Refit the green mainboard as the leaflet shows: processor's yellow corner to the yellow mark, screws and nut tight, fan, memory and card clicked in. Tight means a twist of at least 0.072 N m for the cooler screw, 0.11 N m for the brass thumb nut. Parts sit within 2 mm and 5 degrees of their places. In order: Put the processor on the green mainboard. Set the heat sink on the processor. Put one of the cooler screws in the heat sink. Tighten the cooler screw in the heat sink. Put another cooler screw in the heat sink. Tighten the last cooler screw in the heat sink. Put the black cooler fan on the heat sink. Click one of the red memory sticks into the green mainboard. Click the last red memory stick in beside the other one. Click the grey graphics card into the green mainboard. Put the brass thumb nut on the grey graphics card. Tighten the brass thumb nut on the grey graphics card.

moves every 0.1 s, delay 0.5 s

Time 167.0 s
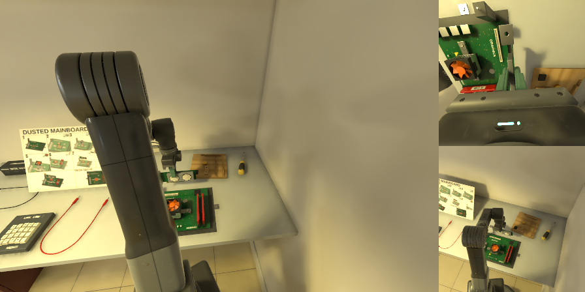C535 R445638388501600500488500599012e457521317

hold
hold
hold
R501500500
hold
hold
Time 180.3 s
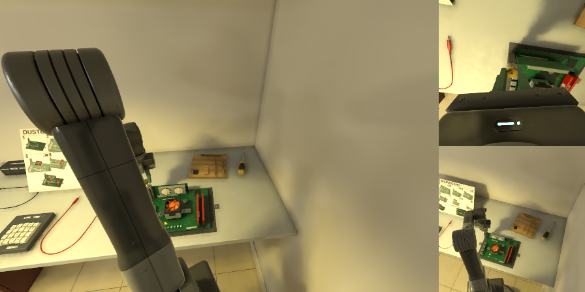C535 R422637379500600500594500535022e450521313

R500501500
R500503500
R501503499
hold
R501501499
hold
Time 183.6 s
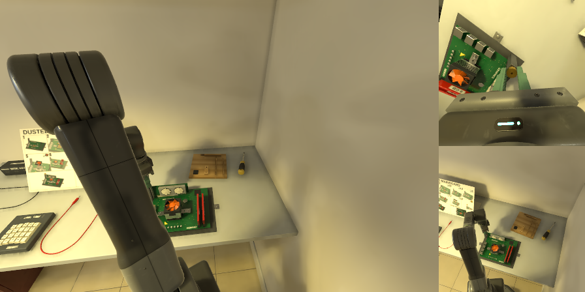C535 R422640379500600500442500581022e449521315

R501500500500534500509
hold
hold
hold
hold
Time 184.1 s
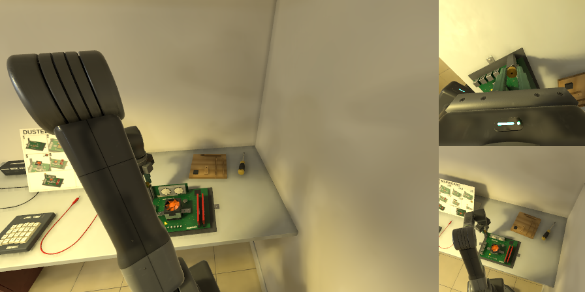C535 R422640379500600500546500589022e449521315

hold
hold
R500499499500476500500
R500499499500451500500
R500500499500442500500
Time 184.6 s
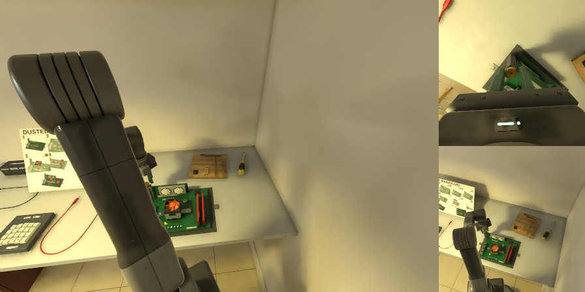C535 R422640380500600500562500578031e449521315

R501500499500442500500
R501500499500442500500
R501499500500442500500
R500499500500441500500
R500499499500441500500
R500500499500442500500
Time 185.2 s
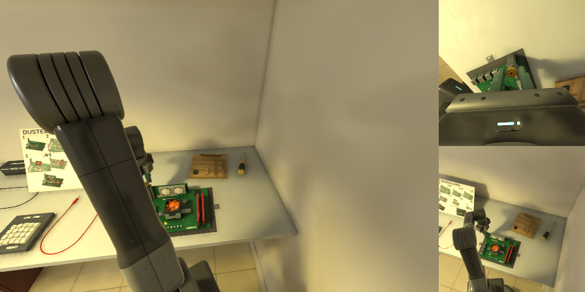C535 R422640379500600500498500600031e449521315

R501500499500442500500
R501500500500442500500
R501499500500442500500
R500499499500442500500
R500499499500441500500
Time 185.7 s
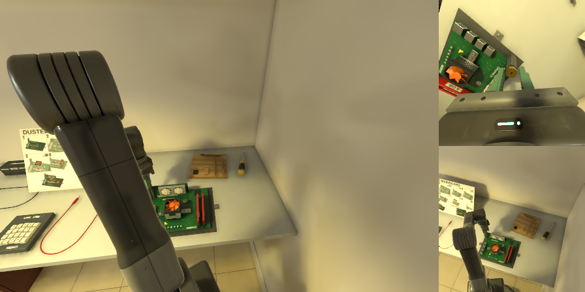C535 R422640379500600500410500543031e449521314

R500500499500441500500
R501500499500442500500
R501499499500442500500
R500499499500442500500
R500499500500441500500
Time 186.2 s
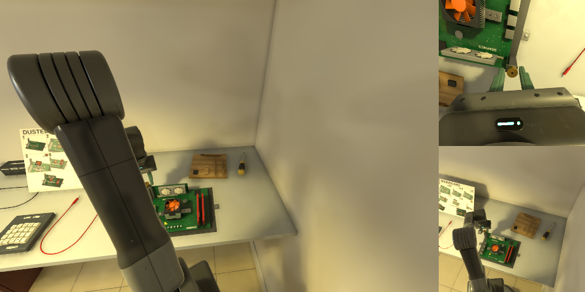C535 R422640379500600500421500439031e449521314

R500500500500441500500
R501500499501442500500
R501499499501442500500
R501499499500442500500
R500500499500446500487
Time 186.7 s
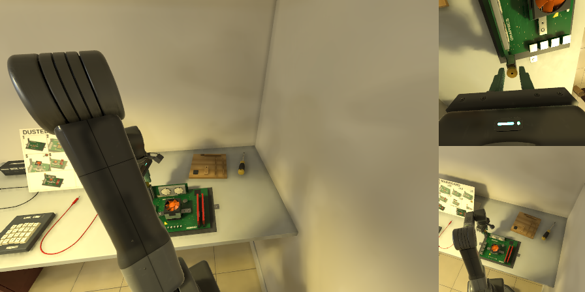C535 R422640379500600500519500402031e449521315

R500500500500466500500
R500499499500488500500
R501499499500498500500
hold
hold
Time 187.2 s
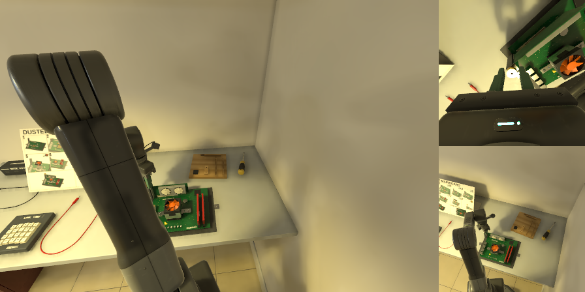C535 R422640379500600500596500472031e449521315

hold
R500499499500500500493
R500499499500500500504
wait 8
R500499499500525500500
R500499499500549500500
R500499499500558500500
R500499499500559500500
R500499499500558500500
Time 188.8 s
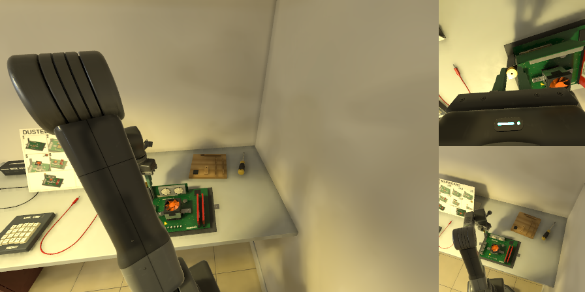C535 R422640379500600500600500492022e449521315

R500499499500558500500
R500499499500559500500
R500499499500559500500
R500499499500558500500
R500499499500558500500
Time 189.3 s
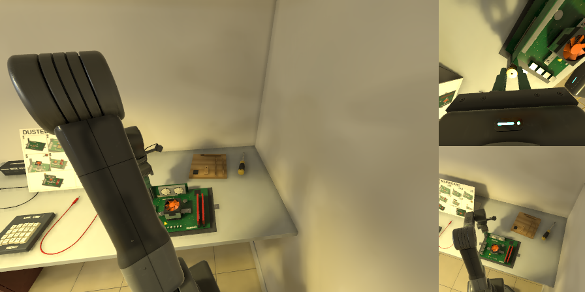C535 R422640379500600500554500416022e449521315

R500499499500559500500
R500499500500559500500
R500499500500558500500
R500499500500558500500
R500499500500558500500
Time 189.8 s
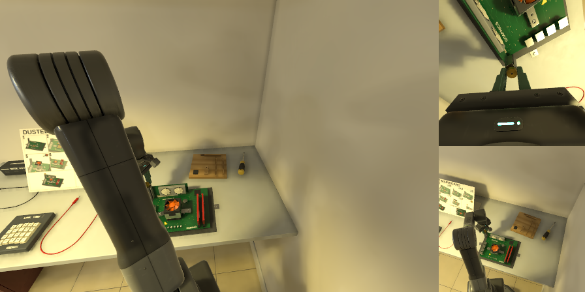C535 R422640379500600500450500414022e449521314

R500499500500558500500
R500499500500559500500
R500499500500559500500
R500499500500558500500
R501499500500558500500
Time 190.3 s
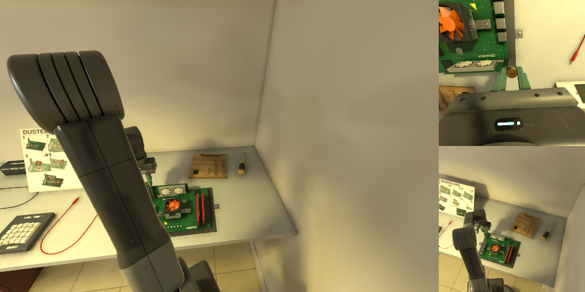C535 R422640379500600500400500506022e449521315

R501499499500559500500
R501499499500559500500
R501499499500558500500
R501499499500554500510
R501499499500534500508
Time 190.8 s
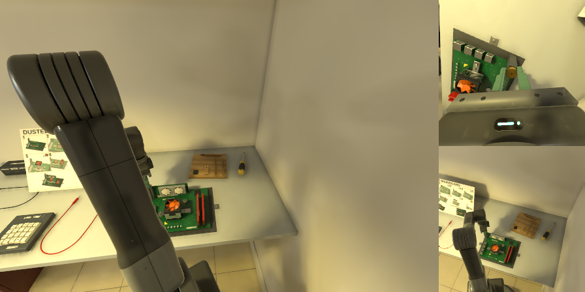C535 R422640379500600500460500592022e449521315

R501499499500512500500
hold
R500499499500500500500
hold
hold
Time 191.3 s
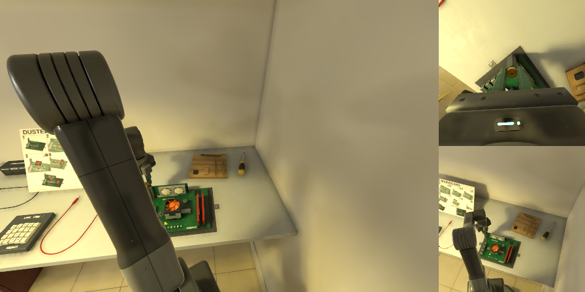C535 R422640379500600500559500581022e449521314

hold
hold
hold
R501499499500476500500
R501499499500451500500
